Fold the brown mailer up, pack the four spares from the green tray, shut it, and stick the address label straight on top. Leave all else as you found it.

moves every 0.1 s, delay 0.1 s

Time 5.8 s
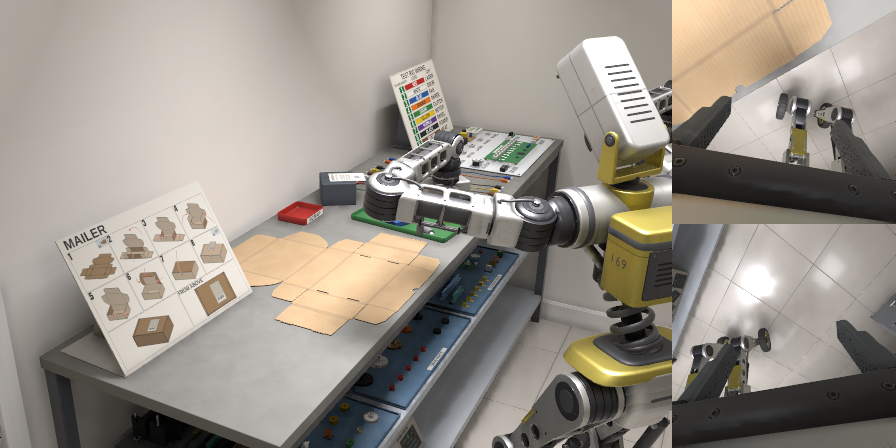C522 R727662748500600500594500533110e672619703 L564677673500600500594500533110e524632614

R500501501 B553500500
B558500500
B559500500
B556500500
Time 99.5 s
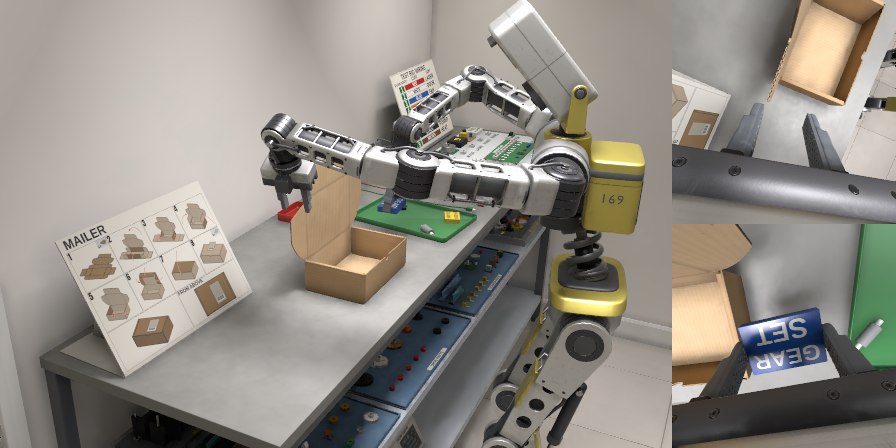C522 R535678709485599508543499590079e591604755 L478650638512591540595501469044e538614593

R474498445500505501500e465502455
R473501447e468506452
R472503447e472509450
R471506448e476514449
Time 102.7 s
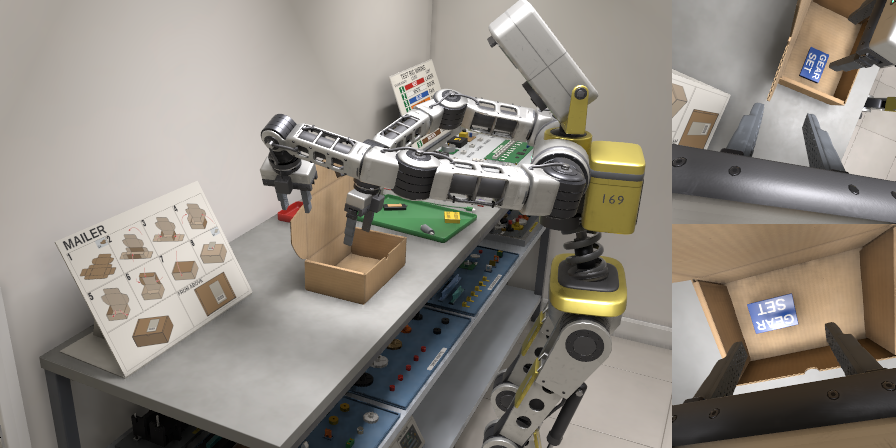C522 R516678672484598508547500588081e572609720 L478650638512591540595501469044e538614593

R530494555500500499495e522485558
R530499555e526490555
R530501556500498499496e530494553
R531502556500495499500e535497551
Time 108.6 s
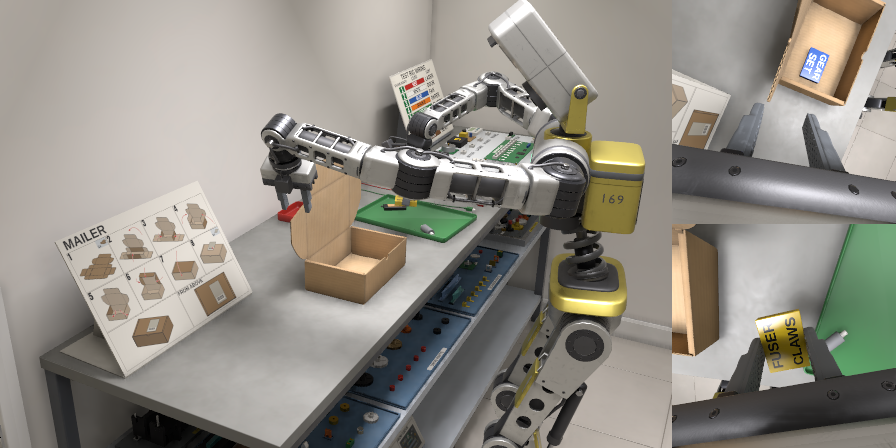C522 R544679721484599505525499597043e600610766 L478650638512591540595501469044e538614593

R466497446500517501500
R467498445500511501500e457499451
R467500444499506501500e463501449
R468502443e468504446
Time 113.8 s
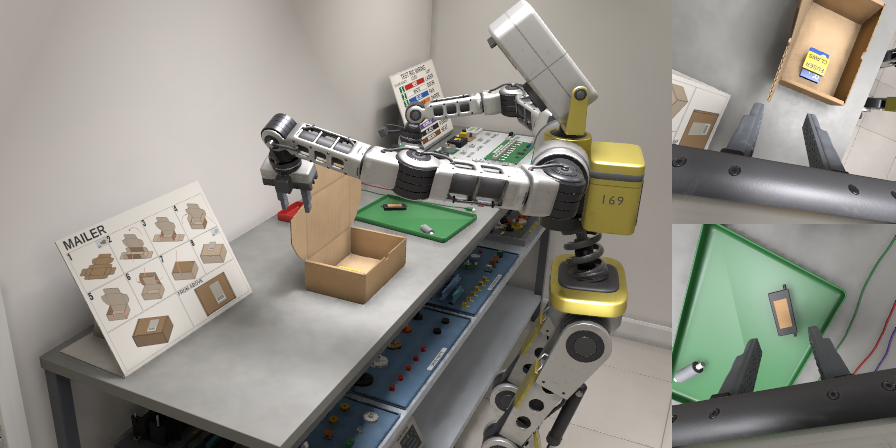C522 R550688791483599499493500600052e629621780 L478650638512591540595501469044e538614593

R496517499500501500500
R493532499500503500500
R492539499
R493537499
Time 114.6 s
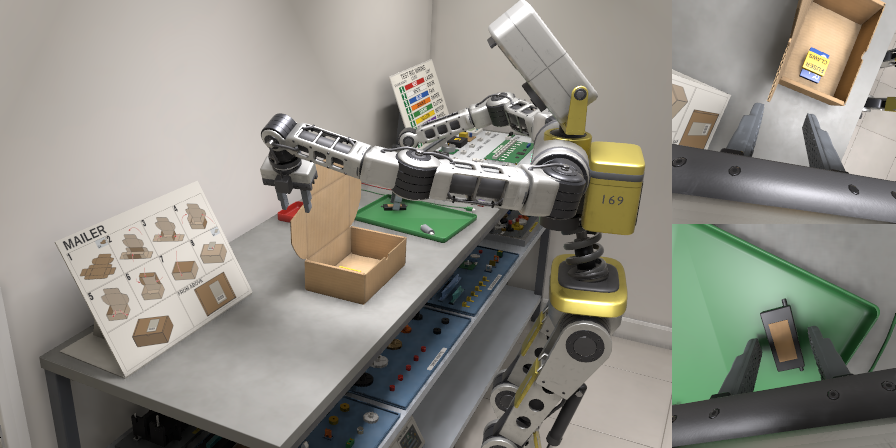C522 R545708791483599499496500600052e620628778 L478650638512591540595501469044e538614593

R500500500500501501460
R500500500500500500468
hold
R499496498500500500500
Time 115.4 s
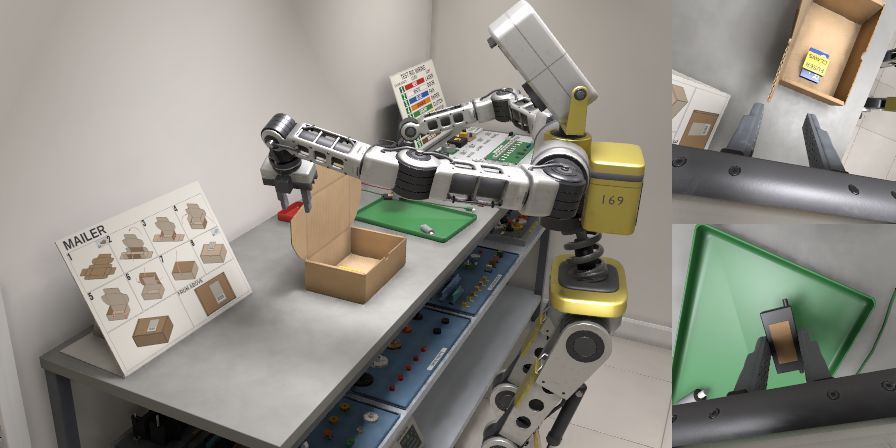C522 R545694782482598501503500600031e625622779 L478650638512591540595501469044e538614593

R498473449500512500500
R498479445500513499500
R498484443500513499500
R497488441499513500500
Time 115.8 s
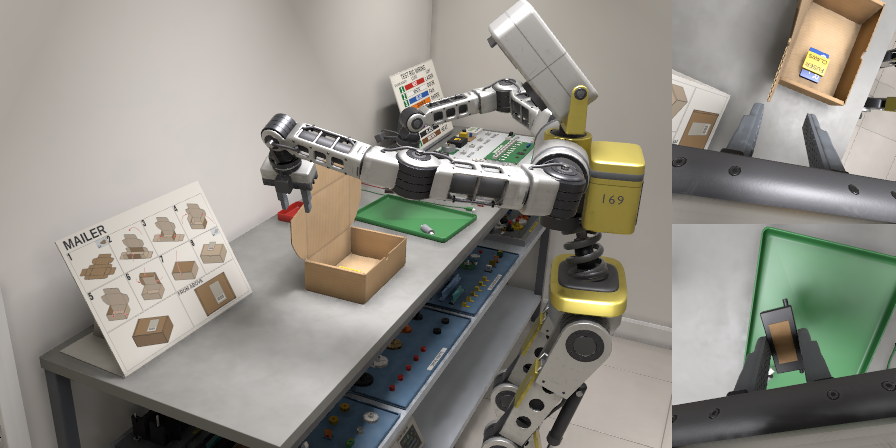C522 R544683758483598505522499598031e621616777 L478650638512591540595501469044e538614593

R495490441499512500500e472489488
R493490441500511500500e467486484
R491492442500511500500e463487479
R488493442499510500500e461491475
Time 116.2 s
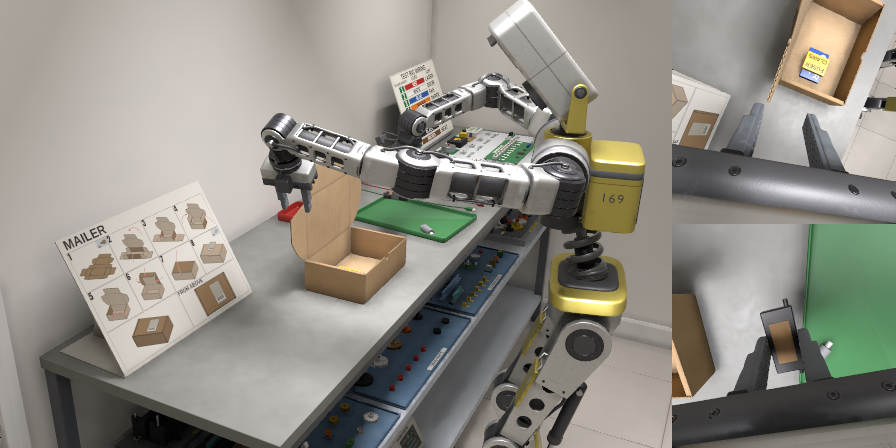C522 R541679732484598508538499592031e607611770 L478650638512591540595501469044e538614593

R484494442499507500500e460492470
R482496443500505500500e459495465
R478498445500504501500e461497461
R474501446e463500457
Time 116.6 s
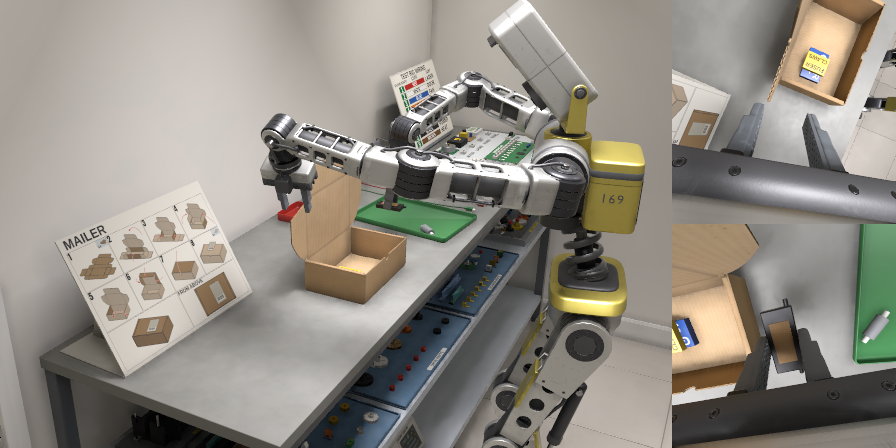C522 R533677707485598509547499588031e589608755 L478650638512591540595501469044e538614593

R472505447e466506455
R472510449e469510452
R473521454e474517454
R477528462e480520459
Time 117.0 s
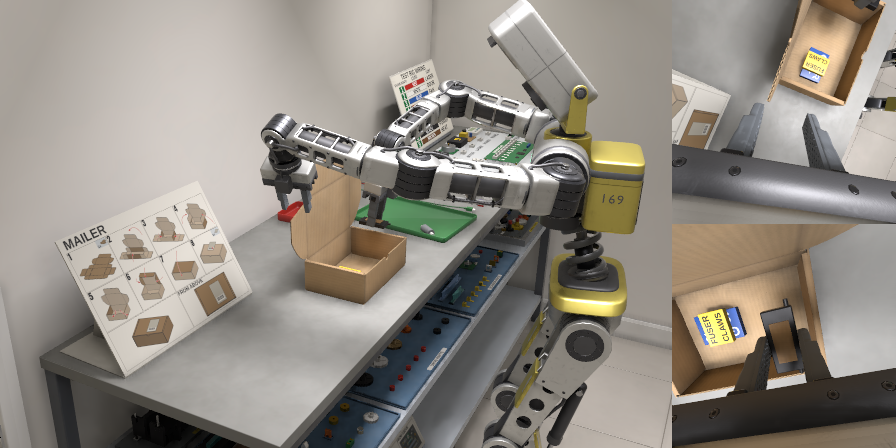C522 R523681687485598509547499588031e578610739 L478650638512591540595501469044e538614593

R486520478
R495507494
hold
hold
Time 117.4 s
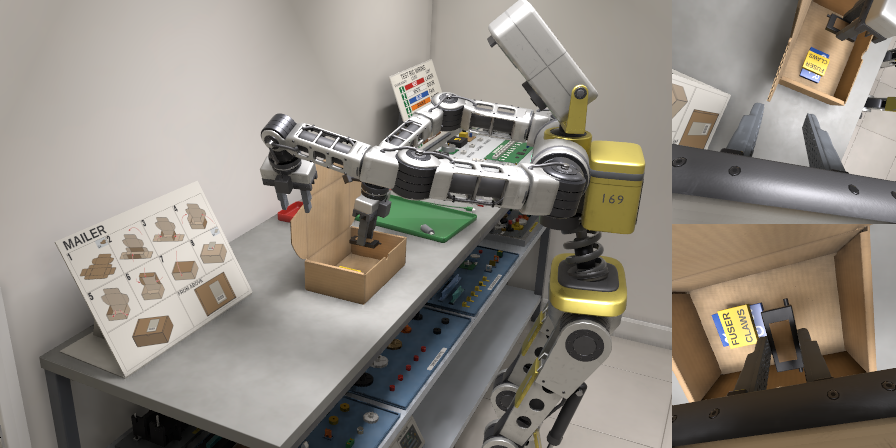C522 R518688678484598508547500588031e572616727 L478650638512591540595501469044e538614593

hold
hold
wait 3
R498517502
R496535503
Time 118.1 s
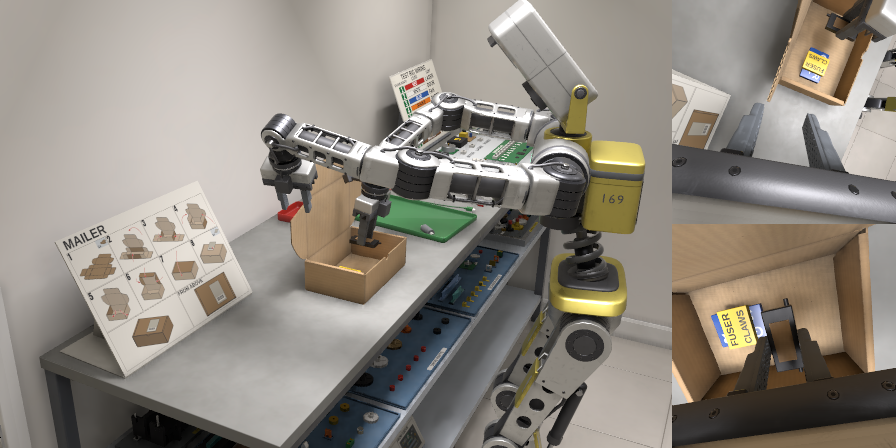C522 R518690679484598508547500588031e572618727 L478650638512591540595501469044e538614593

R495542503
R494538502
R496528502500500500500
R498516502e499508496
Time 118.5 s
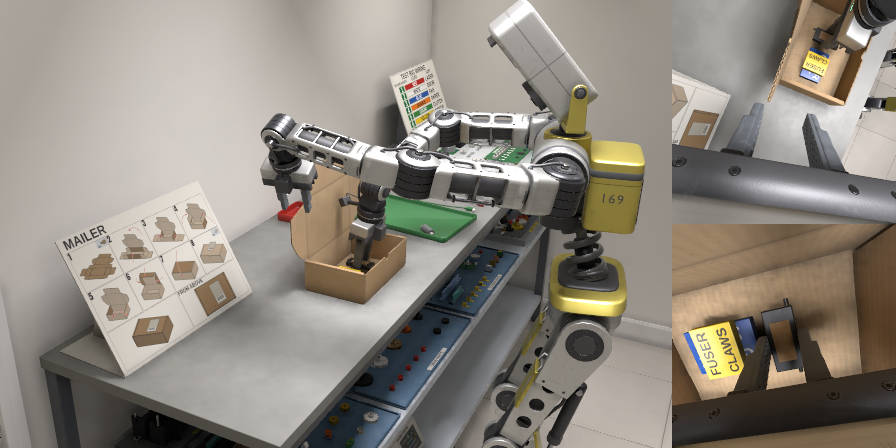C522 R515707680485598509547500588031e571628724 L478650638512591540595501469044e538614593

R499507501e499501497
R499502500500500500512
R500502500
hold
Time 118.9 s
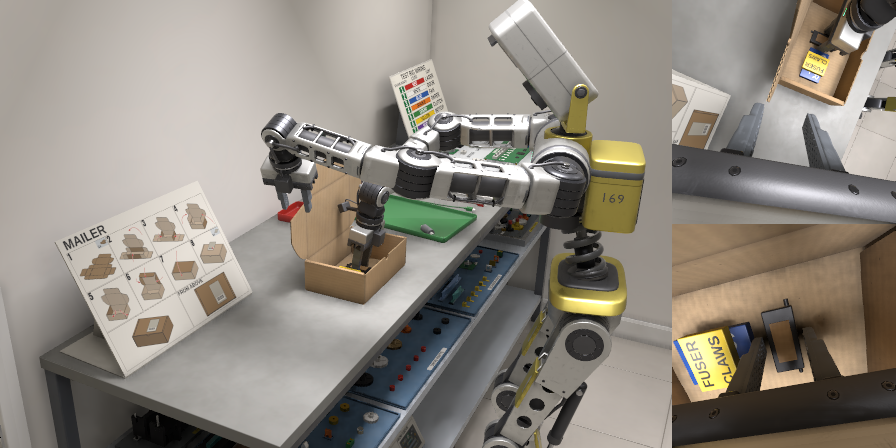C522 R515709680485598508547500588043e571629724 L478650638512591540595501469044e538614592

hold
R501495499
R503472498
R507446497
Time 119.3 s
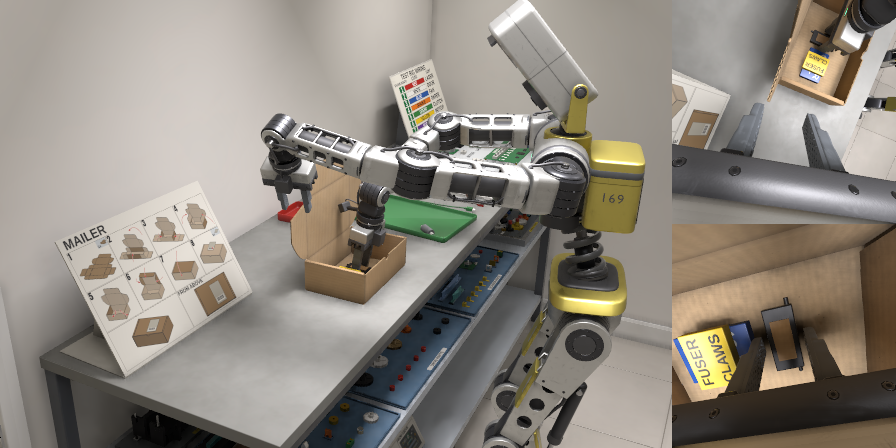C522 R516704680485598508547500588043e571626725 L478650638512591540595501469044e538614592

R510435499e506462513
R513439505e509462515
R521457525e517470532
R528476546500500499497e525481548
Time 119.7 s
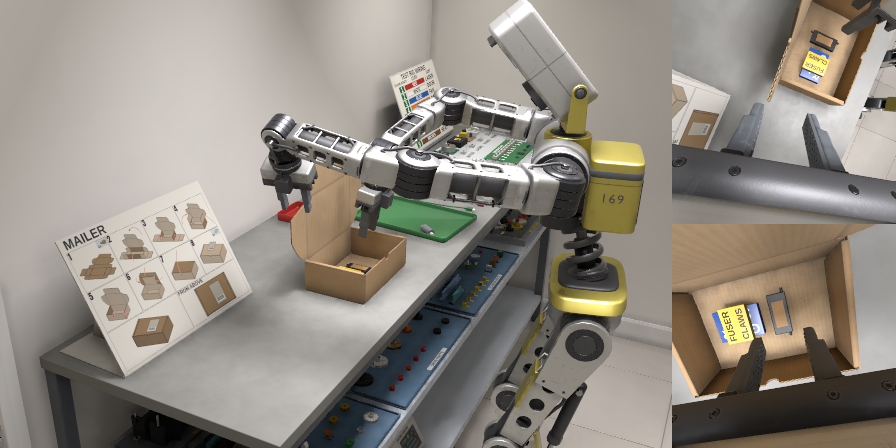C522 R522679684484598508547500588043e576610734 L478650638512591540595501469044e538614593

R532491557e532489554
R532498559500501499500
R534502558500504499500
R536503557500508499500
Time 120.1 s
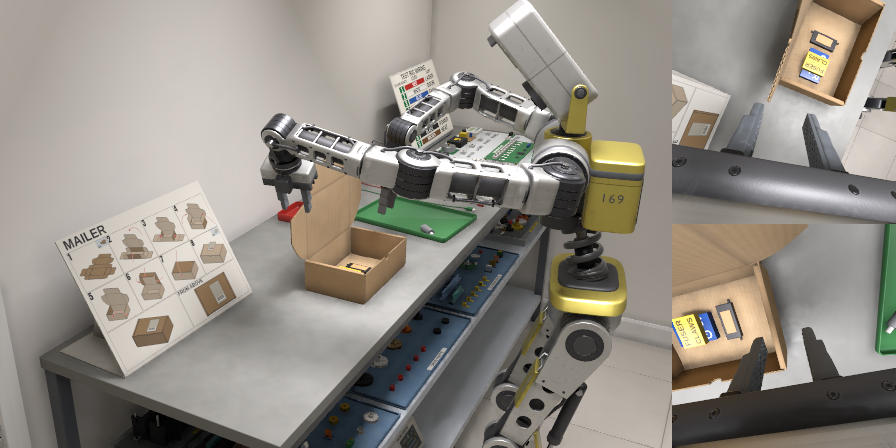C522 R536676709484598508549500587040e591608757 L478650638512591540595501469044e538614593

R540505555500515499500e547501539
R543505551501522499497e548501533
R543506542501528499500e543504526
R541510534501532499500e537507520
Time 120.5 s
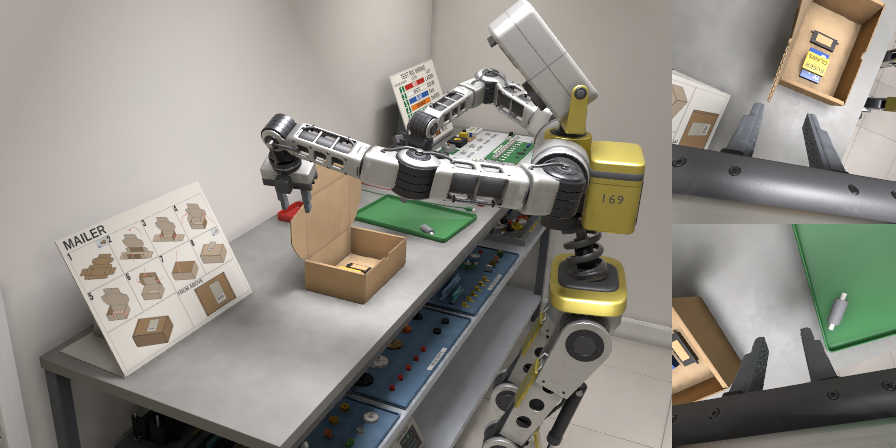C522 R554678731488598513573500568037e612609772 L478650638512591540595501469044e538614593

R537521529500532500500e531513515
R531528525500528500500e525515511
R519520515500517499500
R506507505
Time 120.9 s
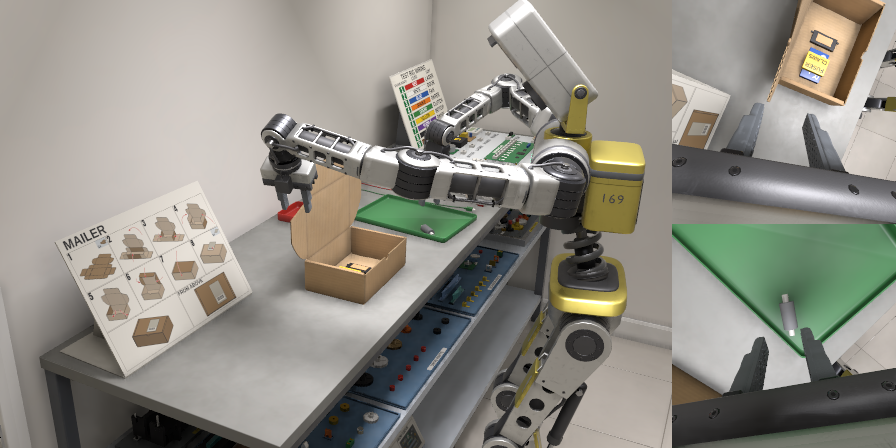C522 R567687741494599516594500535037e623614778 L478650638512591540595501469044e538614593

hold
R500500500
R500504501500500500497
R497527505500499500500
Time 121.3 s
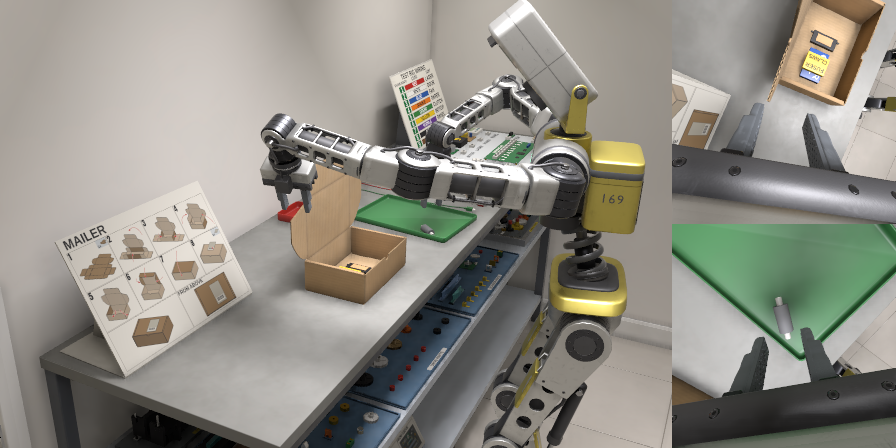C522 R567688741494599516594500534037e623614778 L478650638512591540595501469044e538614593

R494548509500498500500
R495542507
R498524504
R499516502e496504499
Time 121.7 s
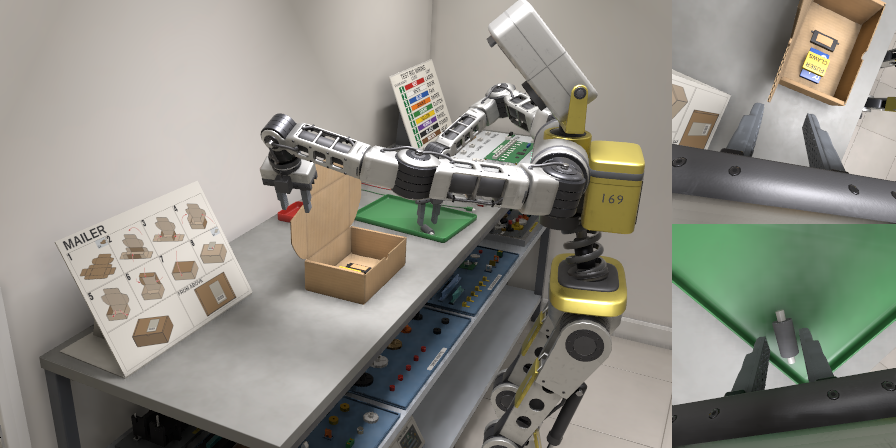C522 R565704744494599516593500536034e619621777 L478650638512591540595501469044e538614593

R499514502e496502499
R499509502
R500503501500500500466
R500500500
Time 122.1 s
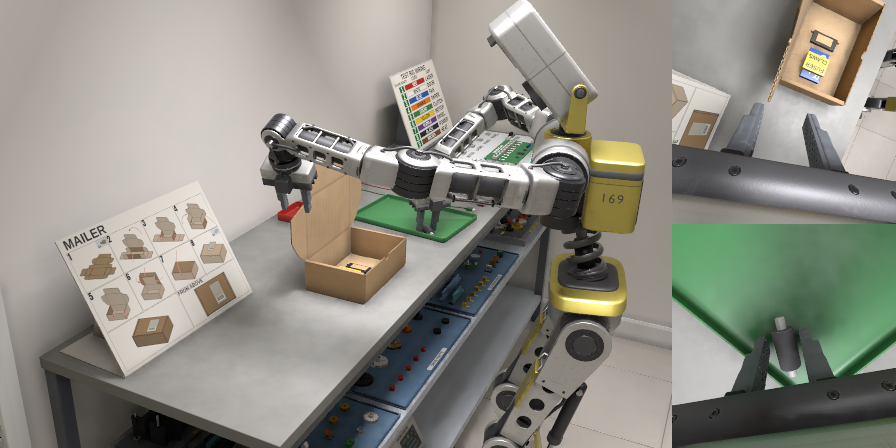C522 R565708745494599516593500536023e618622777 L478650638512591540595501469044e538614593

hold
hold
R499496499
R497475497500497500500
R492453493500492500500
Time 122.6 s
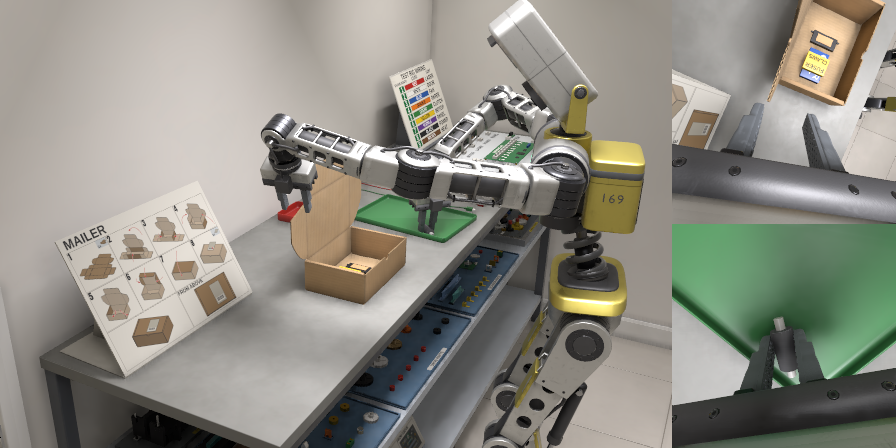C522 R565707744494599516593500536023e619620777 L478650638512591540595501469044e538614593

R484448484500484500500
R476455476500477500500e483477490
R470466471501473499500
R466475467500471500500
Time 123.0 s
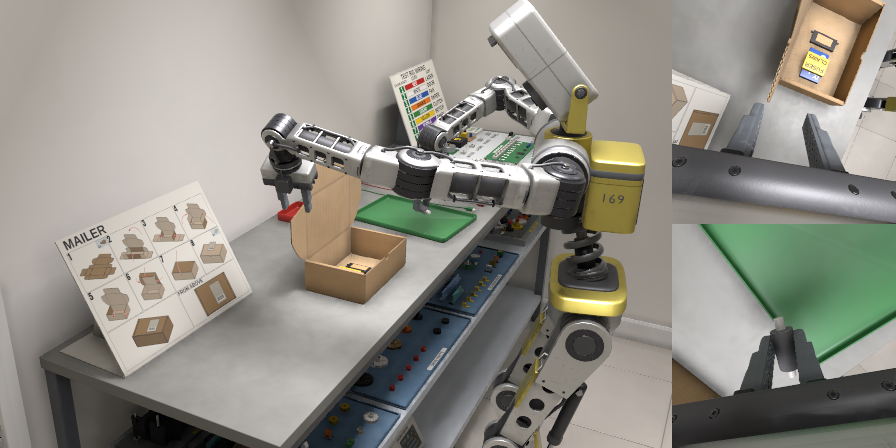C522 R556685736489598514579500561023e613611773 L478650638512591540595501469044e538614593

R464482460499473500500
R464487456500478500500
R464492452500485500500e458494467
R466496450500491501500e460495463
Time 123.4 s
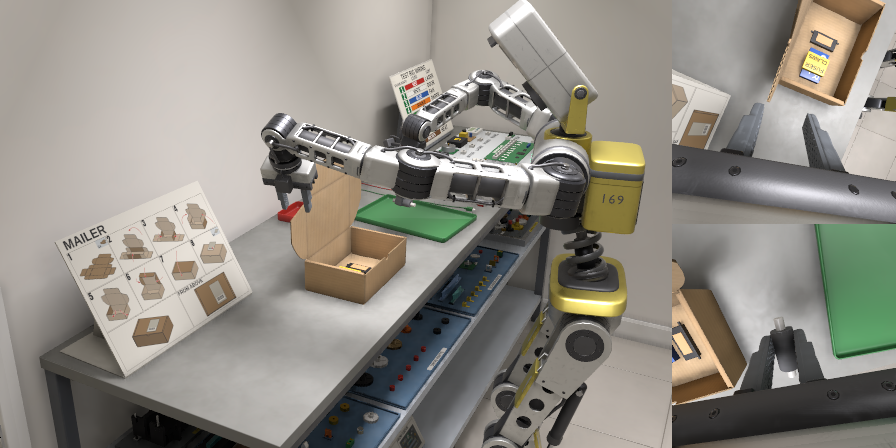C522 R541678718486599509552499585023e595608761 L478650638512591540595501469044e538614593

R468502450500496501500e462501460
R469509452e464509458
R472522456e469515459
R477531464e475520463
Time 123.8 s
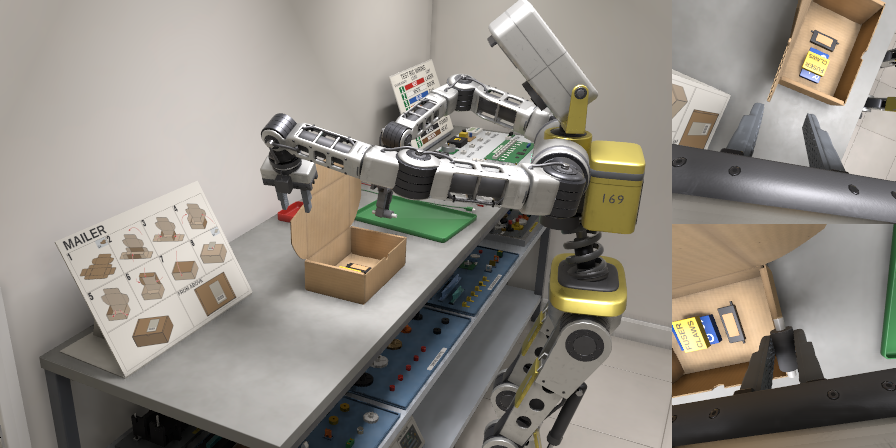C522 R528679699485599509547499588023e583609747 L478650638512591540595501469044e538614593

R486522480e487514479
Re497505495
hold
hold
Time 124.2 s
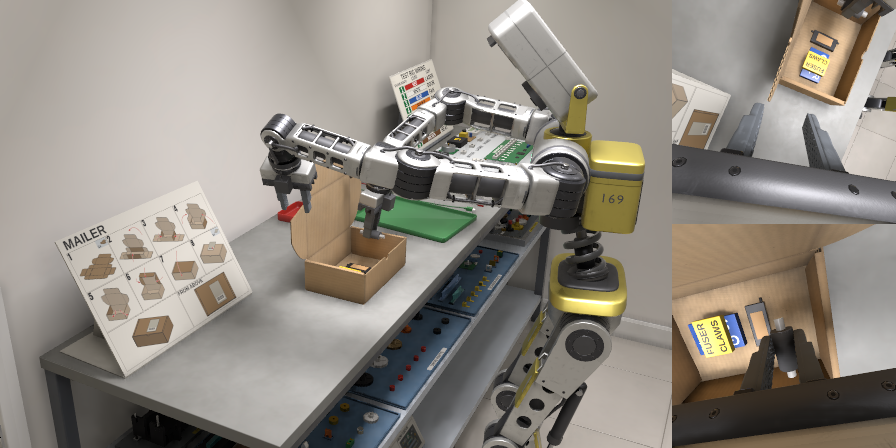C522 R522688689485598508547500588023e576615737 L478650638512591540595501469044e538614593

R497518502
R495535503
R495541503e496523495
R495538504e497520495
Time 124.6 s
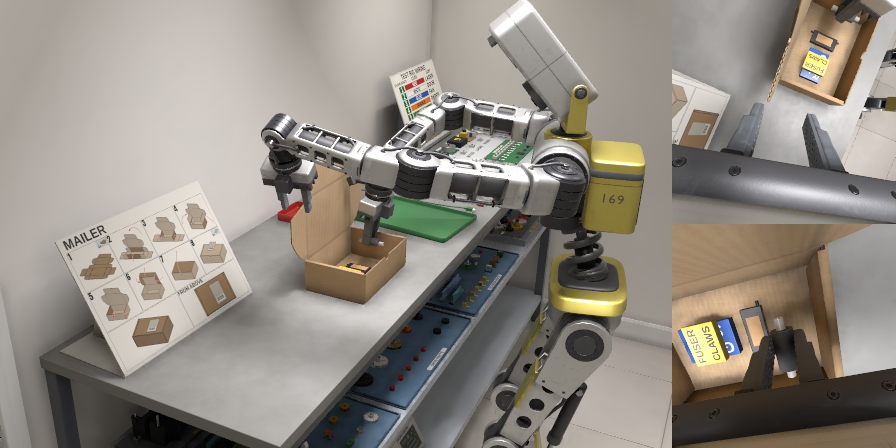C522 R521695689485599508547500588023e575620736 L478650638512591540595501469044e538614593

R496528503e497514495
R497517501
R499508500
R500502501500500500512
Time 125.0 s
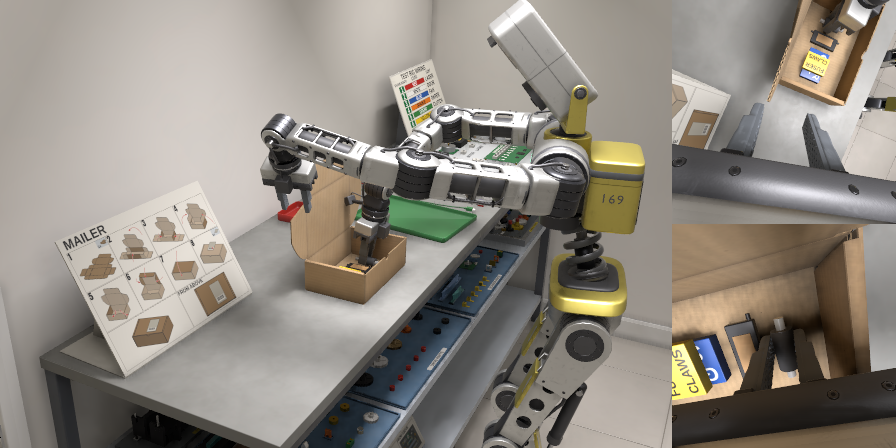C522 R519708691485598509547500588023e574626733 L478650638512591540595501469044e538614593

hold
R500500500
hold
R501495499
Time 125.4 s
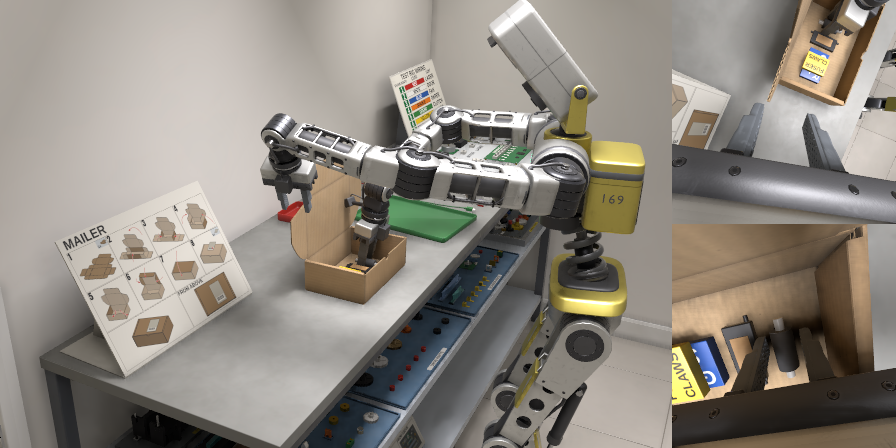C522 R519709691485598509547500588034e574627733 L478650638512591540595501469044e538614593

R504472498
R507447497
R509436498500499500500e508461510
R513437503500497500503
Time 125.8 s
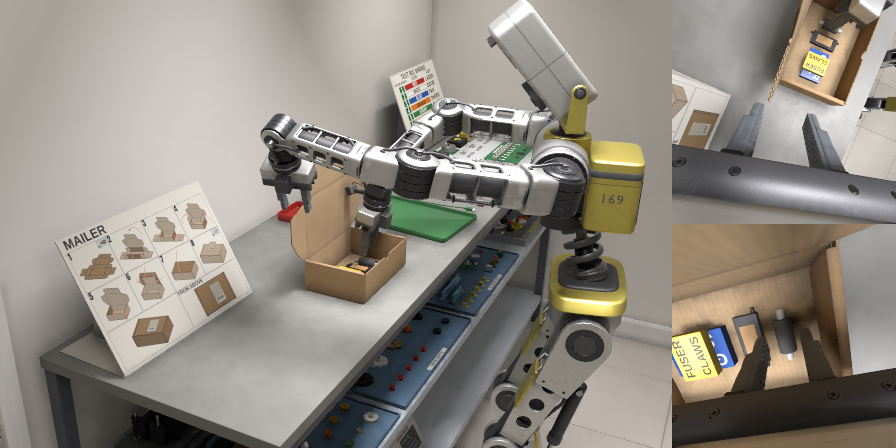C522 R520697690485598508547500588035e575620736 L478650638512591540595501469044e538614593

R520448518500488501500
R527460535500478502504
R530469545500471503500
R529475547500467504500e551494552
